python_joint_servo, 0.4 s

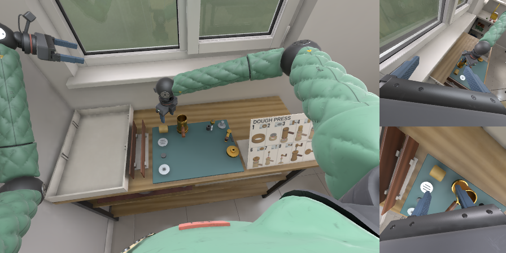R joints 77 33 -104 102 -110 67 36, 729 -52 157, 8 6 -100, 62 -78 0, 60. L joints 38 24 -4 96 -101 93 -43, 867 254 484, 28 -81 -51, -95 -31 -2, 110. Torso joints 920. Camera 139 -18 850, 58 -15 -80, -25 -97 0
right.servo_j([1.350, 0.573, -1.823, 1.781, -1.912, 1.169, 0.624])
right.gripper.move(0.060)
left.servo_j([0.671, 0.424, -0.071, 1.684, -1.756, 1.617, -0.748])
left.gripper.move(0.110)
torso.move(0.920)

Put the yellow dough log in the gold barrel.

right.servo_j([1.359, 0.451, -1.859, 1.641, -1.785, 1.270, 0.321])
left.servo_j([0.671, 0.424, -0.071, 1.685, -1.756, 1.617, -0.748])
